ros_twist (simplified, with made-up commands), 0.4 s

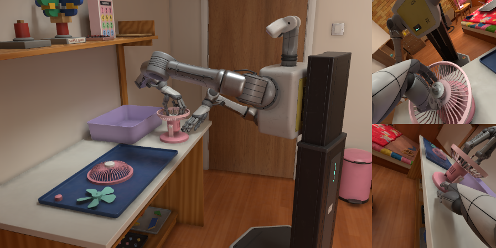R 574 -41 0, 1 5 -100, 10 99 6, 40, tips 30 105 101, 29 155 104, 5 166 110, -19 157 105. L 607 134 139, 0 1 -100, 89 46 0, 49, tips 13 -18 134, 26 -83 135, 7 -84 135, -11 -43 71. Base. Camera -539 1296 594, 64 -70 -30, -74 -67 -3

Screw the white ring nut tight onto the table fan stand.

right_twist: {linear: {x: 0.000, y: 0.001, z: 0.000}, angular: {x: 0.00, y: 0.00, z: 0.00}}
right_gripper: {position: 0.024}
right_thumb: {thumb_x: 0.000, thumb_y: 0.000, thumb_z: 0.000}
right_index: {index_x: 0.000, index_y: 0.000, index_z: 0.000}
right_middle: {middle_x: 0.000, middle_y: -0.003, middle_z: 0.002}
right_ring: {ring_x: 0.000, ring_y: 0.000, ring_z: 0.000}
left_twist: {linear: {x: 0.001, y: 0.002, z: 0.001}, angular: {x: 0.01, y: 0.00, z: 2.00}}
left_gripper: {position: 0.050}
left_thumb: {thumb_x: 0.000, thumb_y: 0.000, thumb_z: 0.000}
left_index: {index_x: 0.000, index_y: 0.000, index_z: 0.000}
left_middle: {middle_x: 0.000, middle_y: 0.000, middle_z: 0.000}
left_ring: {ring_x: 0.000, ring_y: 0.000, ring_z: 0.000}
cmd_vel: {linear: {x: 0.000, y: 0.000}, angular: {z: 0.000}}
